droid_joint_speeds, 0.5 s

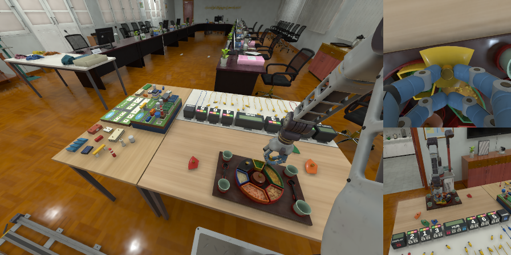R joints 10 40 116 -1 24 90, 721 -90 100, 0 -1 -100, -16 -99 1, 11, tips 18 -13 146, 18 14 146, -18 7 144, -18 -7 144. Torso joints 496. Base. Head 15 42. Camera 245 212 674, 71 19 -67, 26 -97 0

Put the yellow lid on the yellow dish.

[-0.15, -0.04, 0.20, 0.03, -0.16, 0.01, 1.00, 0.000, 0.000, 0.000, 0.000, 0.000, 0.000, 0.000, 0.000, 0.000, 0.000, 0.000, 0.000, 0.000, 0.000, 0.000, 0.000, 0.00, 0.00]
